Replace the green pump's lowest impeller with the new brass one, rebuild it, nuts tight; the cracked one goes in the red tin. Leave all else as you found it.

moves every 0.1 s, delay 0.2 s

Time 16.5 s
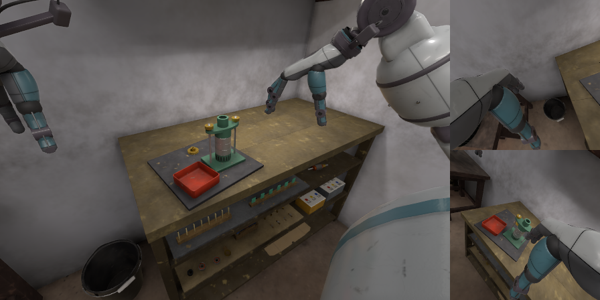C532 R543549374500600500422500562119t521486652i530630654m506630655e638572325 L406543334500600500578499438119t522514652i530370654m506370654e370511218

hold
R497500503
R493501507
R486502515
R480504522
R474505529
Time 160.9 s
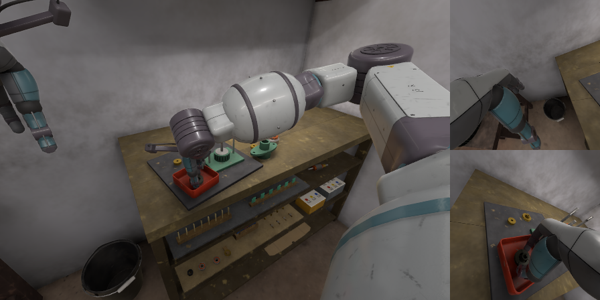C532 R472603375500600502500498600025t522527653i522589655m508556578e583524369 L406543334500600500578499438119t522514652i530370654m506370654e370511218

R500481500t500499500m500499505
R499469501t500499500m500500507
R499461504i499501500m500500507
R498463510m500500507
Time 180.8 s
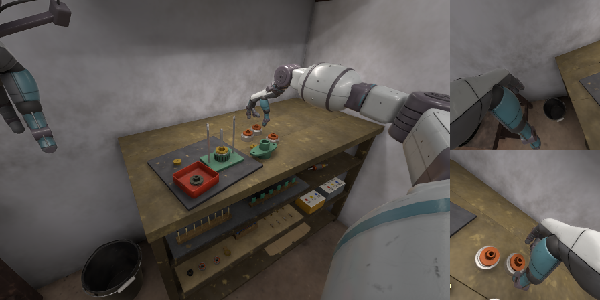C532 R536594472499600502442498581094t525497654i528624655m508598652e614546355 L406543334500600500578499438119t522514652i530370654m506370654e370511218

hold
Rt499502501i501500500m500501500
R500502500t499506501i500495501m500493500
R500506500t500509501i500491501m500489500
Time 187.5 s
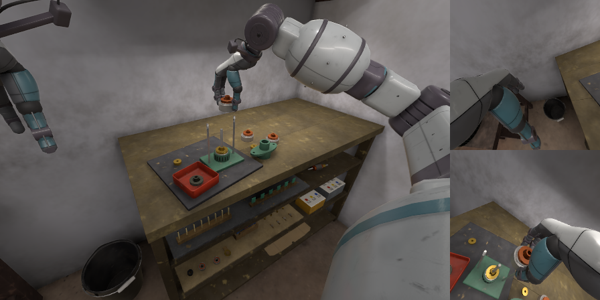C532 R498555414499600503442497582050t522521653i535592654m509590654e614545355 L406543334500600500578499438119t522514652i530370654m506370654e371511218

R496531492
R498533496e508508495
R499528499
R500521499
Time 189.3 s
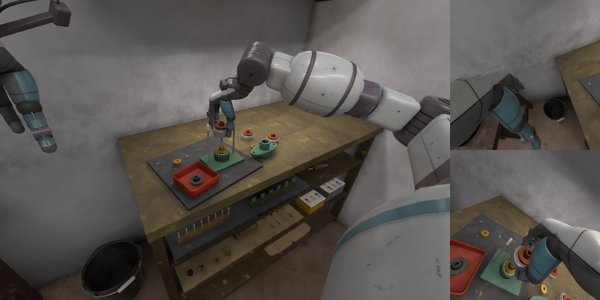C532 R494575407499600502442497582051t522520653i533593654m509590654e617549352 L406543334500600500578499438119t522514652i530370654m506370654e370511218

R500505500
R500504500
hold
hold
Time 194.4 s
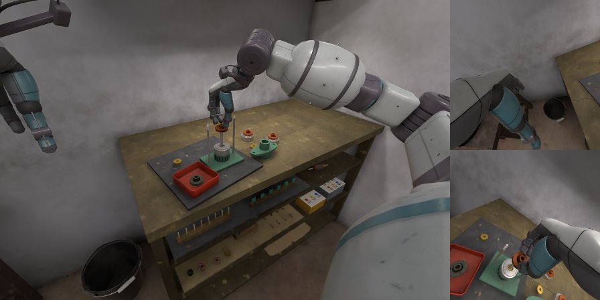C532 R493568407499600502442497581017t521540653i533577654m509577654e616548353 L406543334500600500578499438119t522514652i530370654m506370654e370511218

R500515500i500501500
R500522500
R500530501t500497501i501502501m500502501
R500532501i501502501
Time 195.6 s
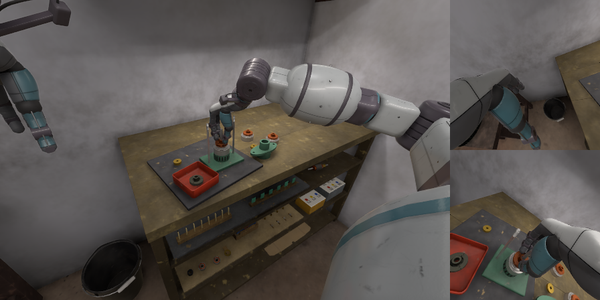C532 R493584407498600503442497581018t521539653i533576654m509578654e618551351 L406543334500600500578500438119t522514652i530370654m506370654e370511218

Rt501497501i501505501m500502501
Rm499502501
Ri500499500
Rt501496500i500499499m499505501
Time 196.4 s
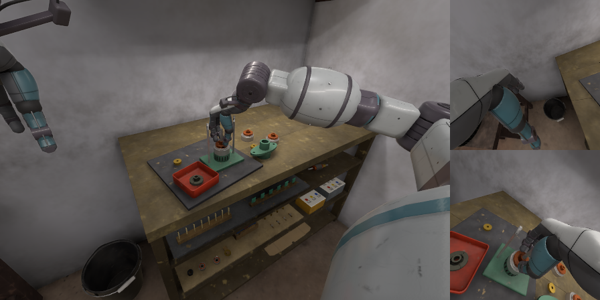C532 R493586407499600502442497582032t522531653i534583654m509584654e619551351 L406543334500600500578499438119t522514652i530370654m506370654e370511218

R500499500t499488500i500512500m500508500
R500497499i500511500m500505500
R500498500t499496500i500511500m500506500
R500498500t500496500i500509500m500507500
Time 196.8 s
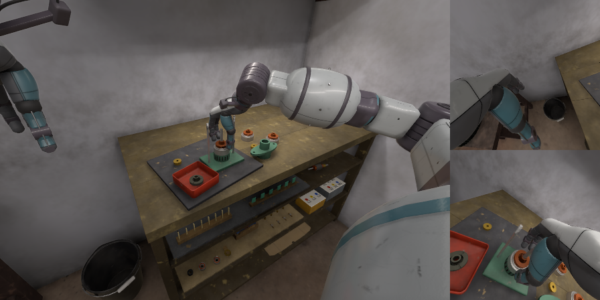C532 R493586407498600502443498582063t522514653i534596655m509599654e619551351 L406543334500600500578499438119t522514652i530370654m506370654e371510218

R500491500
R500481500
R500467501
R500457501
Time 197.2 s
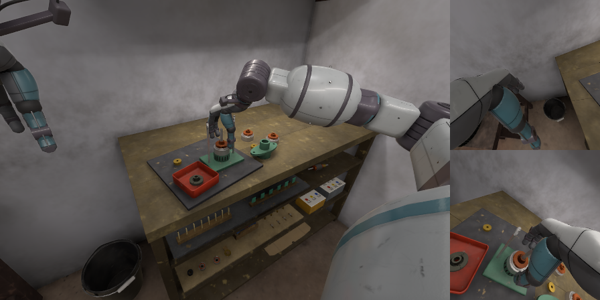C532 R493584406499600502443498582076t521510653i534606655m509606654e618551351 L406543334500600500578499438119t522514652i530370654m506370654e371510218

R502460502
R506470504
R515486511
R523500517
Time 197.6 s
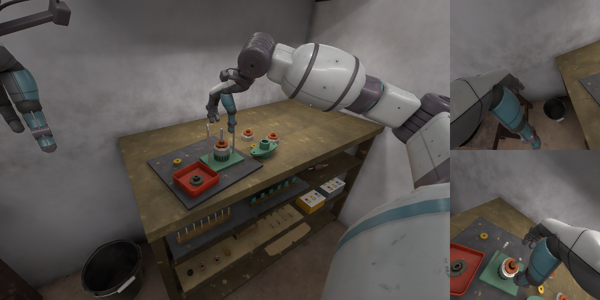C532 R495567407498600502443498582076t521510653i534606655m509606654e616548353 L406543334500600500578499438119t522514652i530370654m506370654e371510218

R531512522
R536518526
R539520528e516523483
R540521528e515521483
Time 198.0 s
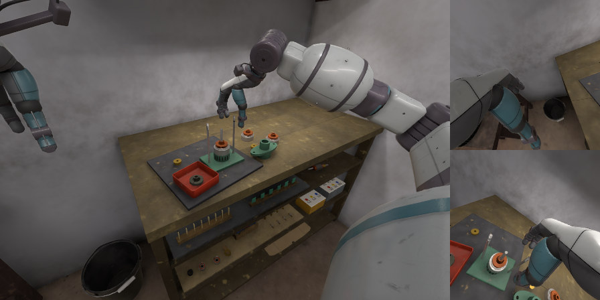C532 R505569414498600501443498582076t521510653i534606655m509606654e619553350 L406543334500600500578499438119t522514652i530370654m506370654e371510218

R540521527e513519484
R539521527501500500500
R539521528
R539521528
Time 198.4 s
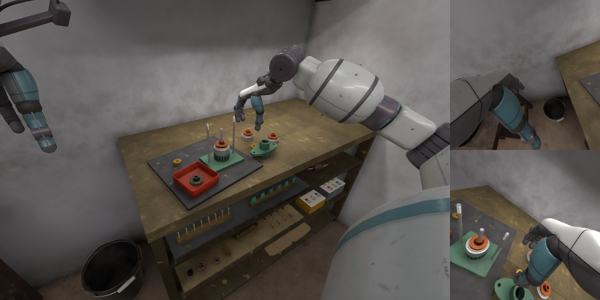C532 R521578426498600501442498582076t521510653i534606655m509606654e625562343 L406543334500600500578499438119t522514652i530370654m506370654e370511218

R540521528
R539521527
R536520525
R533517523e504502495
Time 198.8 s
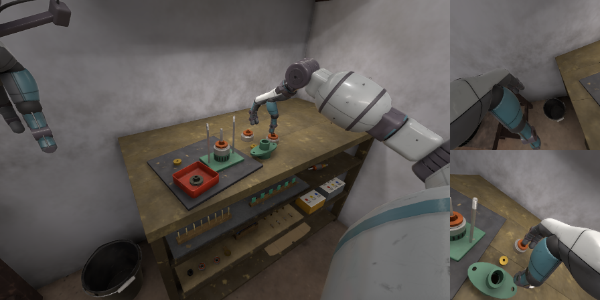C532 R540588439498600502442497582076t521510653i534606655m509606654e628571337 L406543334500600500578499438119t522514652i530370654m506370654e370511218

R525513518e503500497
R516508511
R507504505
R502501502
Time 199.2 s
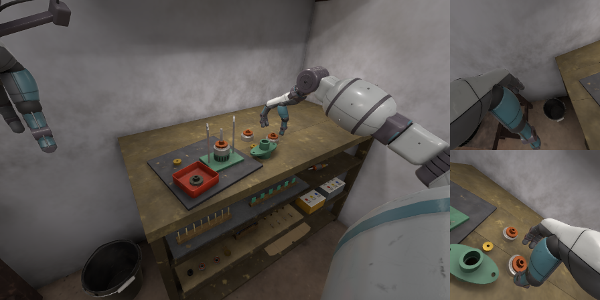C532 R550593446498600502442498582076t521510653i534606655m509606654e629571336 L406543334500600500578499438119t522514652i530370654m506370654e370510218

R500500500
hold
R500501500
R499507499
R499514499
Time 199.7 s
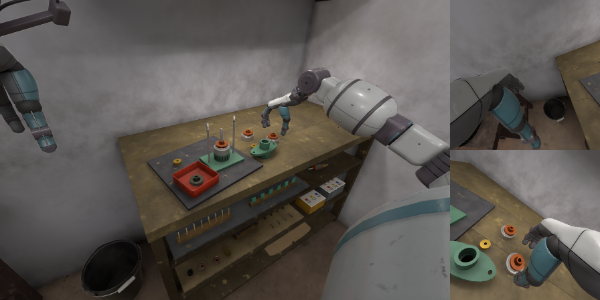C532 R552594447498600502442497582076t521510653i534606655m509606654e630572336 L406543334500600500578499438119t522514652i530370654m506370654e371510218

R499521499
R500525499
R500525499
R500518500
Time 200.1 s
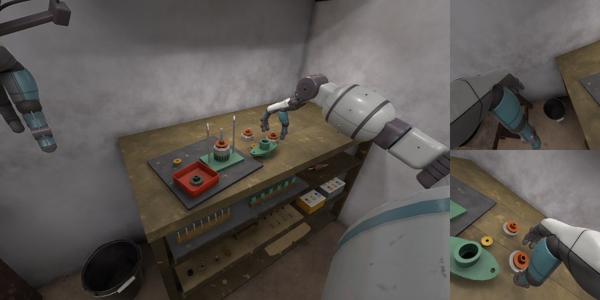C532 R551602447498600502442498582076t521510653i534606655m509606654e630574334 L406543334500600500578499438119t522514652i530370654m506370654e371510218

R500509500
R500503500
hold
hold
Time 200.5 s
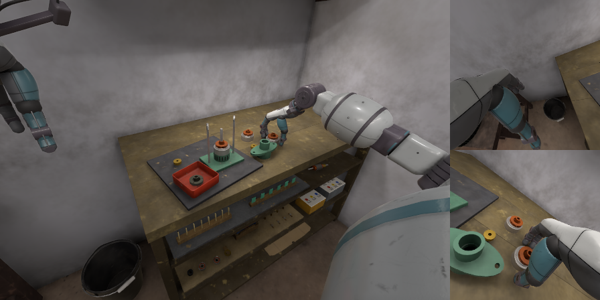C532 R551607447498600502442497582076t521510653i534606655m509606654e631575333 L406543334500600500578499438119t522514652i530370654m506370654e371510218

Rt500504500i500498500m500498500
Rt500507500i500495500m500495500
hold
Rt500505500i500495500m500495500
Rt500504500i500495500m500495500
Ri500495500m500495500
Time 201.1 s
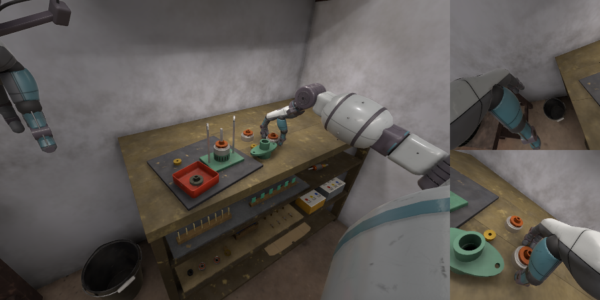C532 R551607447498600502442497582067t522515653i534602655m509603654e631575333 L406543334500600500578499438119t522514652i530370654m506370654e370510218

Rt500503500i500495500m500495500
Rt500503500i500495500m500495500
Rt500499500i500495500m500495500
Ri499500500m500495500
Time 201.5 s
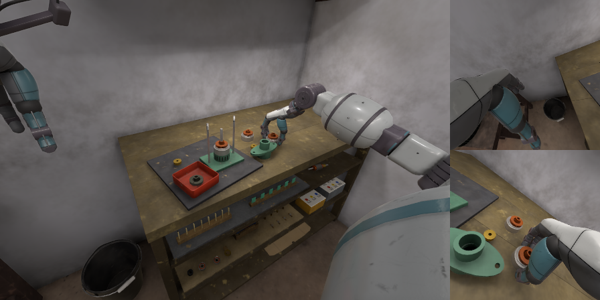C532 R551607447498600502442497582058t522518653i534597655m509597654e631575333 L406543334500600500578499438119t522514652i530370654m506370654e370510218

Rt500506500i499497500m500498500
Rt501522497i499491499m500492498
Rt502534493i499483497m500486495
Rt503537491i498481496m500483494
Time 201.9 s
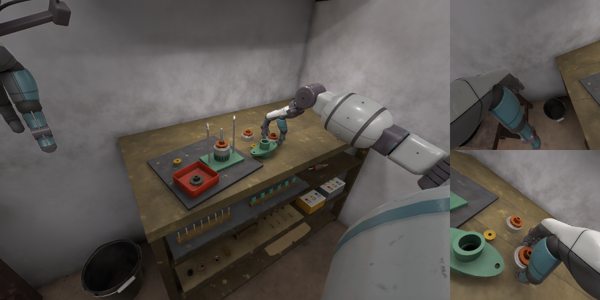C532 R551607447498600502442497582053t521520653i533594655m509593655e631575333 L406543334500600500578499438119t522514652i530370654m506370654e371510218

Rt503538490i498479495m500481494
hold
R500499500m499481494
R500497500
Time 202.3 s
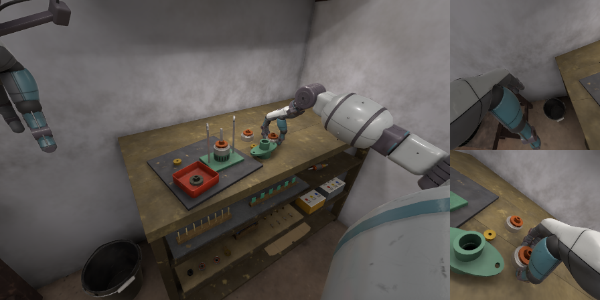C532 R551607447498600502442497582051t521521653i534593655m509592654e631575333 L406543334500600500578499438119t522514652i530370654m506370654e370510218

R500495500
R500493500
R500493500
R500495500
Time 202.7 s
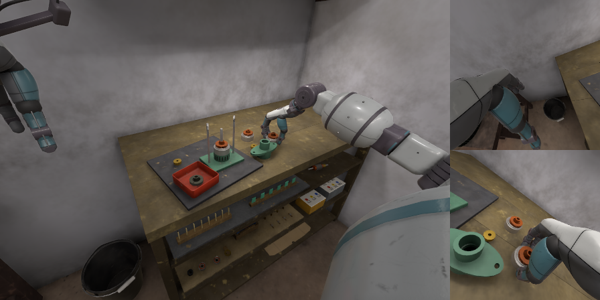C532 R552606447498600502442497582051t521521653i534593654m508591654e631575333 L406543334500600500578499438119t522514652i530370654m506370654e370510218

R500497500
hold
hold
R499488499
R499476499
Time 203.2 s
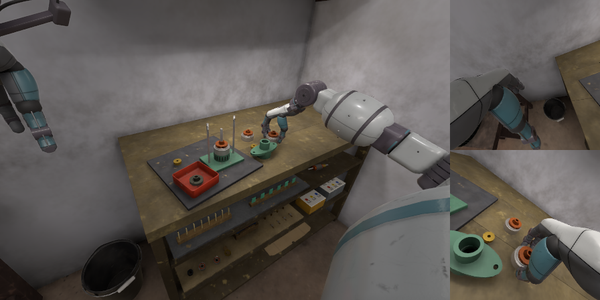C532 R552604447498600502442497582051t521521653i534593654m508591654e630575333 L406543334500600500578499438119t522514652i530370654m506370654e370510218

R496461497
R493451495e496485510
R487446491e495481512
R481448487
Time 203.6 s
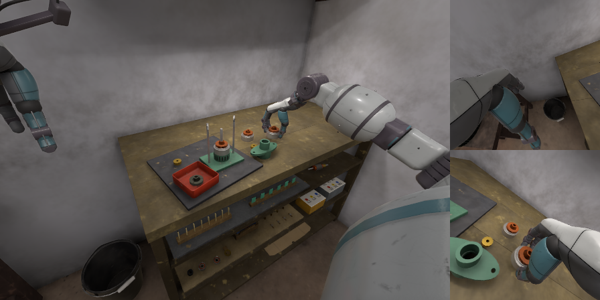C532 R551596446498600502442497582051t521521653i534593654m508591654e630573335 L406543334500600500578499438119t522514652i530370654m506370654e370510218

R474453482
R469458479
R465465476
R461470473
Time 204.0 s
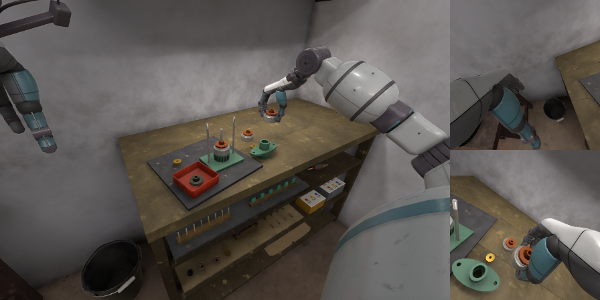C532 R543575441498600502442497582051t521521653i534593654m508591654e627567340 L406543334500600500578499438119t522514652i530370654m506370654e370511218

R458477471
R457481469
R456483469499499500500
R456484469t504538490m500483495
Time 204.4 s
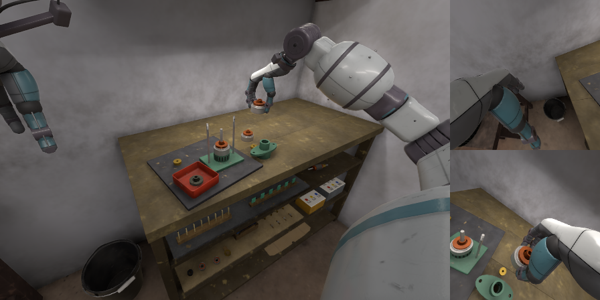C532 R527562430498600503443497582051t521521653i534593654m508591654e623560345 L406543334500600500578499438119t522514652i530370654m506370654e370511218

R457485470
R459488472
R464496475
R471507479
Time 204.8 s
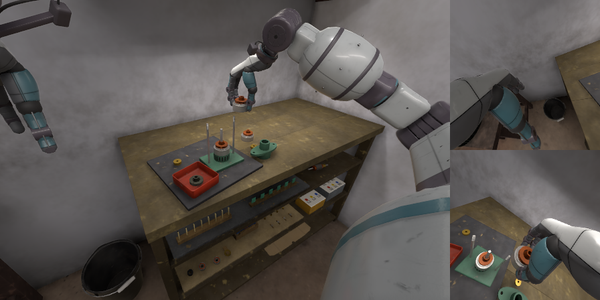C532 R509555417499600502442498581051t521521653i534593654m508591654e618551351 L406543334500600500578499438119t522514652i530370654m506370654e371511218

R479517485
R485524489
R491530493
R496534497
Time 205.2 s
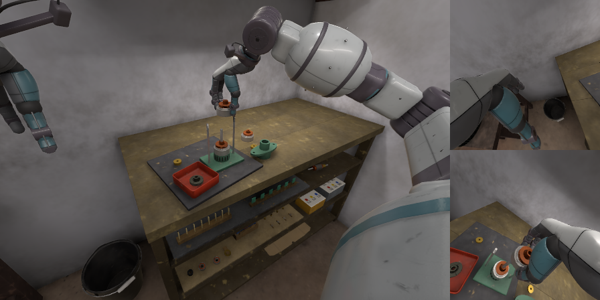C532 R495559408499600502442498581050t521521653i534593654m508591654e615545354 L406543334500600500578499438119t522514652i530370654m506370654e371511218

R499530499
R500523499
R500512499e505502497
hold
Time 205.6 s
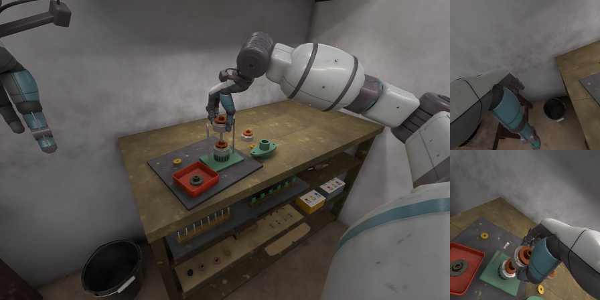C532 R493571407499600502442498581050t521521653i534593654m508591654e616548353 L406543334500600500578499438119t522514652i530370654m506370654e370511218

hold
hold
hold
R500501500
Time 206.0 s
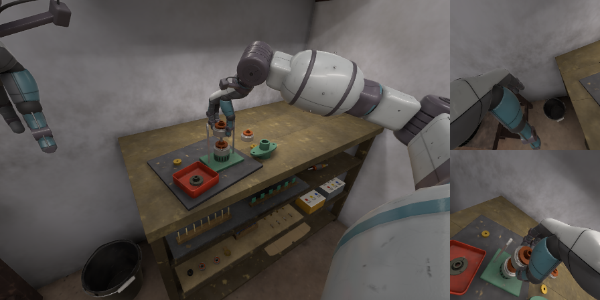C532 R493574407498600502442497581050t521521653i534593654m508591654e617549352 L406543334500600500578499438119t522514652i530370654m506370654e370511218

R500504500
R500505499
R500505499
R500505500
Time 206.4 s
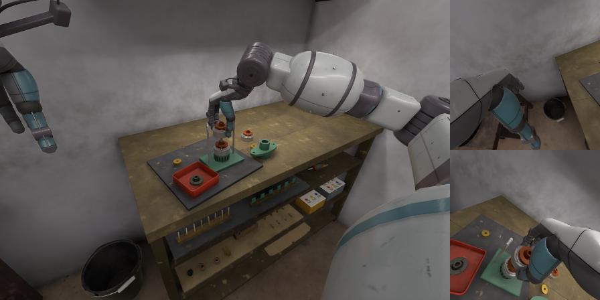C532 R493576407498600502442498581050t521521653i534593654m508591654e617549352 L406543334500600500578499438119t522514652i530370654m506370654e370511218

R500505500
Rt505538489i497479495m501483495
hold
hold
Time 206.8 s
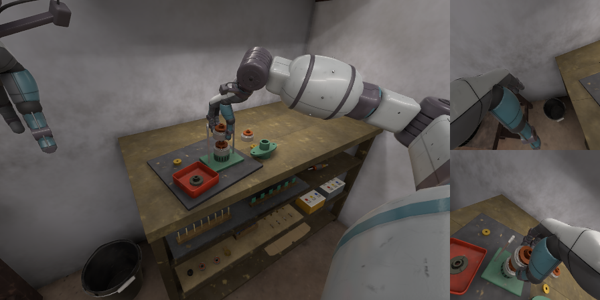C532 R493578406498600502442498581050t521521653i534593654m508591654e617550352 L406543334500600500578499438119t522514652i530370654m506370654e370511218

R500507500
R501516500
R501520500
R501518500
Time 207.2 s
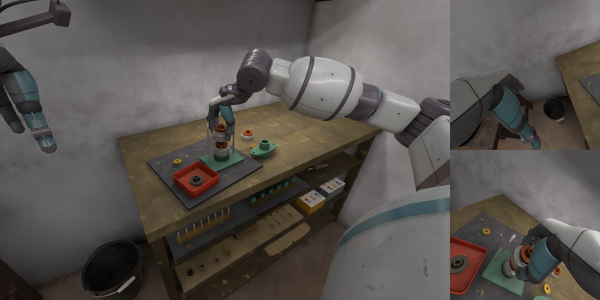C532 R493581407498600502442498581051t522521653i534593654m509591654e618550351 L406543334500600500578499438119t522514652i530370654m506370654e370511218

R501515500
R501510500
R500505500
hold
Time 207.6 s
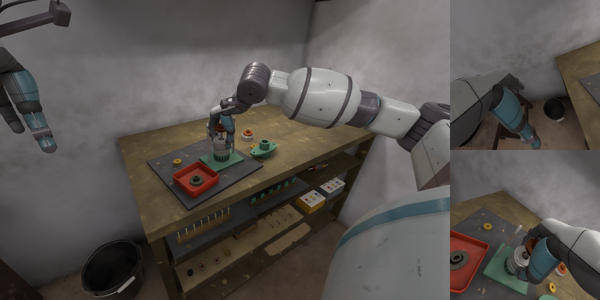C532 R494587407498600502442498581051t522521653i534593654m509591654e619552350 L406543334500600500578499438119t522514652i530370654m506370654e370511218

hold
Rt502529494i497484497m500487497
R500501500500501500500t501510499i499494499m500495499
Rt500499500i500501500m500501500
hold
Ri500501500m500501500
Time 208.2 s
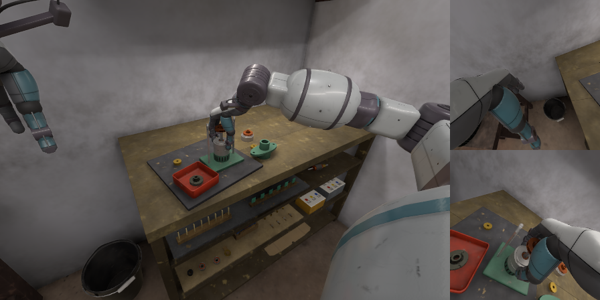C532 R493587407498600502442497582051t522521653i534594655m509591654e619552350 L406543334500600500578499438119t522514652i530370654m506370654e370511218

Rt501500500
Rt500498500i500503500m500503500
R500499500t500494500i500507500m500507500
R500491500t499492500i499510500m501511500
R500480500500499500500t499495500i499506500m500507500
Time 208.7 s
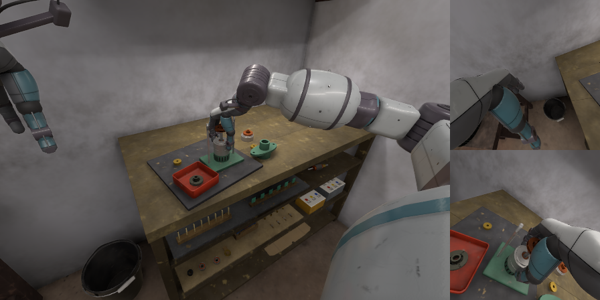C532 R494588407498600502443497582056t522518653i535596655m509594654e619552350 L406543334500600500578499438119t522514652i530370654m506370654e370511218

R499466500t499499500i499501500
R499457500i500498500
R499461500
R499472500
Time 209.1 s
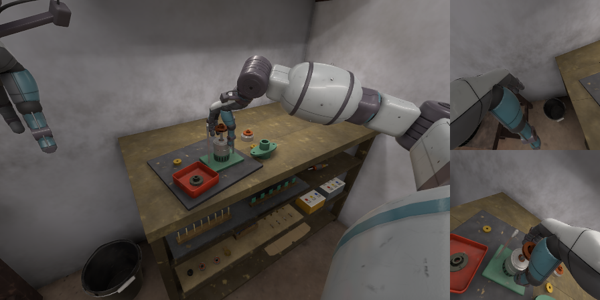C532 R493577407498600502442497581071t521512653i534604655m509603654e617550352 L406543334500600500578499438119t522514652i530370654m506370654e370511218

R499486500
hold
hold
hold
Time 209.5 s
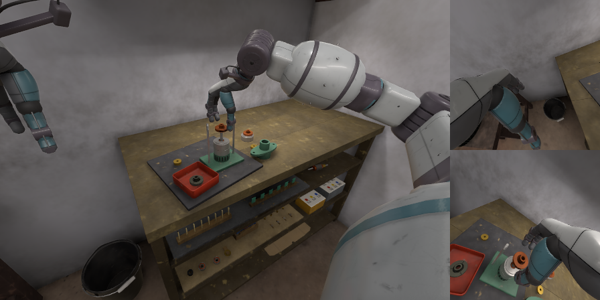C532 R493567406498600502442497581070t521513653i534603655m509603654e616547353 L406543334500600500578499438119t522514652i530370654m506370654e370511218

hold
Rt500502500i500498500m500498500
Rt500505500i500495500m500495500
Rt500509500i500492500m500492500
Rt500511500i500490500m500490500
Rt500511500i500489500m500489500
Rt500510500i500488500m500488500
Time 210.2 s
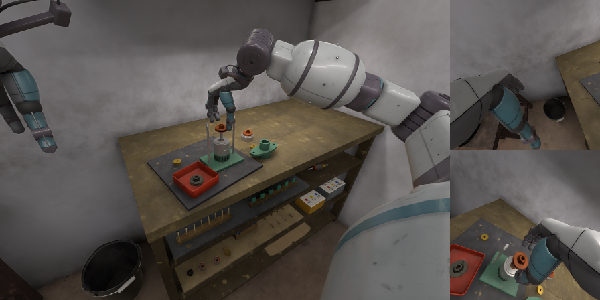C532 R493568406498600502442497581061t521517653i534598655m509598655e616547353 L406543334500600500578499438119t522514652i530370654m506370654e370511218

Rt500509500i500488500m500488500
Rt500509500i500495500m500493500
Rt500508500i500495500m500495500
Rt500503500i500497500m501497500
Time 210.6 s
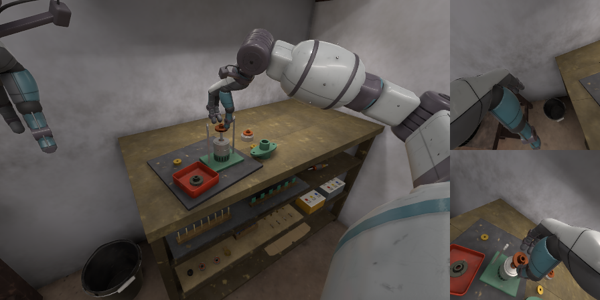C532 R493568406498600502442497581034t521530653i534584655m509584655e616547353 L406543334500600500578499438119t522514652i530370654m506370654e370511218

Rt500503500
Rt501510497i499494498m500494498
R500501500t500501500i500499500m500499500
R500503500t499500500
